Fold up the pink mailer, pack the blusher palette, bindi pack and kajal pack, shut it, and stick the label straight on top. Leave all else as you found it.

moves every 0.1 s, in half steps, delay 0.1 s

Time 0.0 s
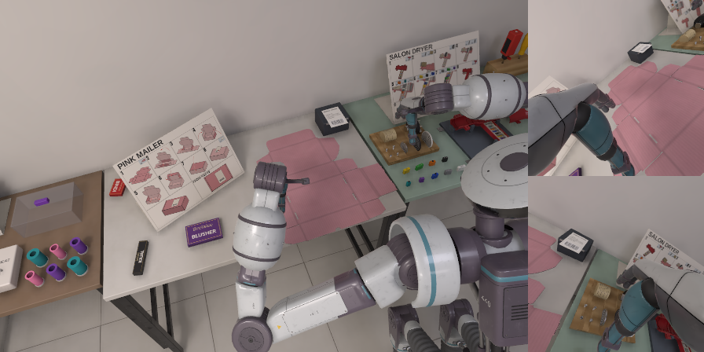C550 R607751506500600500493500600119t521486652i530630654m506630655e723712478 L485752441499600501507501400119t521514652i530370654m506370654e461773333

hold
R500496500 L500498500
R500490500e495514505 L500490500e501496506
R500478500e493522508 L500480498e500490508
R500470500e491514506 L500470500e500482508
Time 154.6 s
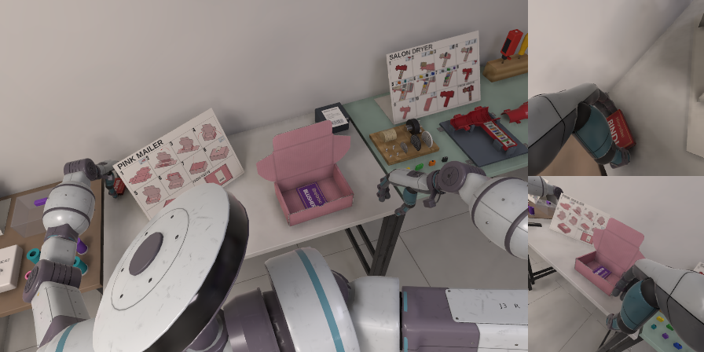C550 R572740413481598498448492585041t521527654i530589655m505589654e623653291 L313786491493600500494500400083t522493653i529389654m506391655e329724354

hold
Li501505500m501500500
hold
Lt500496500i500502500m501501500
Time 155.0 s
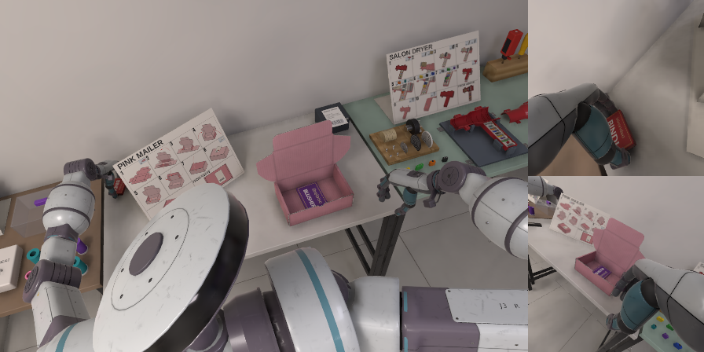C550 R572740413481598498448492585041t521527654i530589655m505589654e623653291 L313786491493600500494500400084t521495653i530391654m506390655e329724354

Lt500492501i500504501m500502500
Lt500489501i500506501m500504500
Lt500491500i500507500
hold
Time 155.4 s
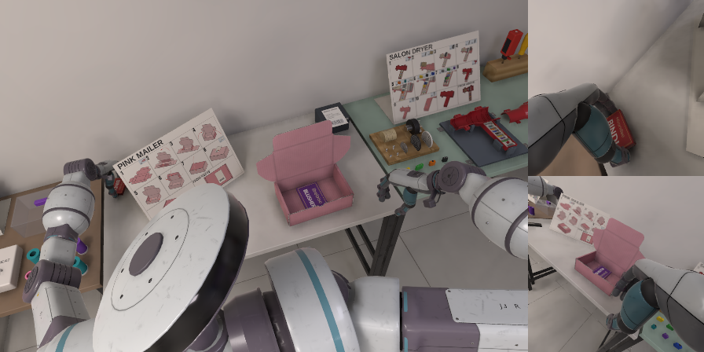C550 R572740413481598498448492585041t521527654i530589655m505589654e623653291 L313786491493600500494500400081t521491654i530390655m506390655e329724354

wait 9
L500504498
L497488495e489488498
L494468489
L486448472
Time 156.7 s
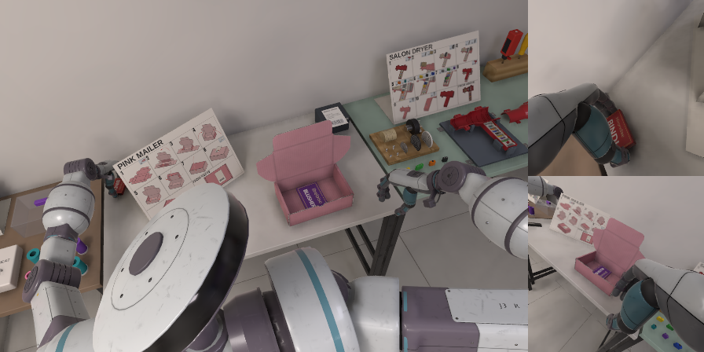C550 R572740413481598498448492585041t521527654i530589655m505589654e623653291 L313786491493600499494499400081t521492653i530391654m506391655e328723354

L485446450
L488454417
L500462389
L511470373e425506375
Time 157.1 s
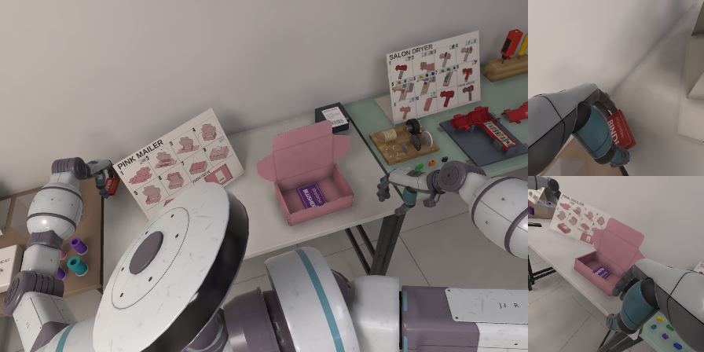C550 R572740413481598498448491585041t521527654i530589655m505589654e623653290 L310775481492600499494499400080t521492653i530391654m506391655e318722343

L518470369498502498500
L530472368498506498500
L543476372497508497500
L559478378497512497500
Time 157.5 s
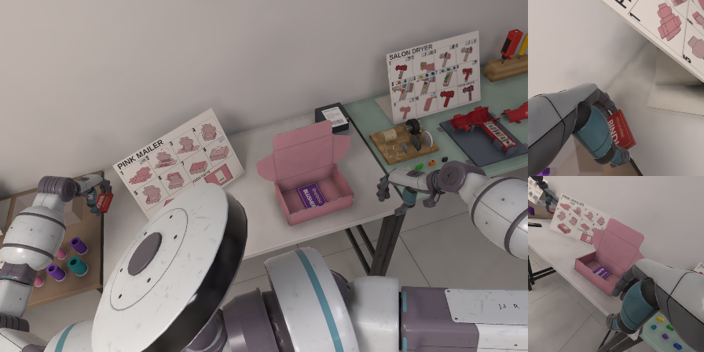C550 R571740413481598498448491585041t521527654i530589655m505589654e623653290 L313768457492600500493499400080t521492653i530391654m506391655e303723316

L571480384497518497500
L580482388500520498500e468466411
L583482394500520498500
L595484403497522497500
